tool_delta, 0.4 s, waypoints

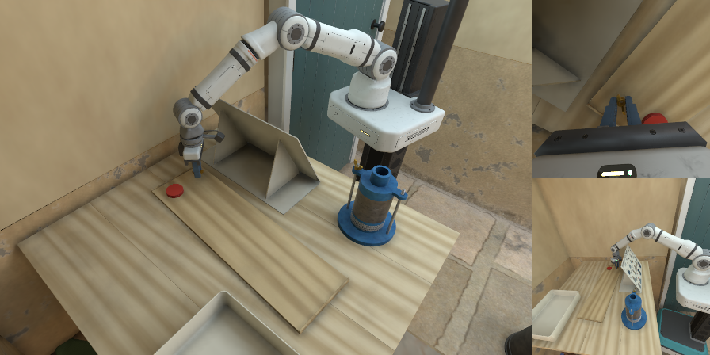R -227 741 841, 0 100 -1, 3 -1 -100, 15. Base. Camera 778, 0 67 74, 100 0 0

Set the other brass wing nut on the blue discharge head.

R600596407500500485485
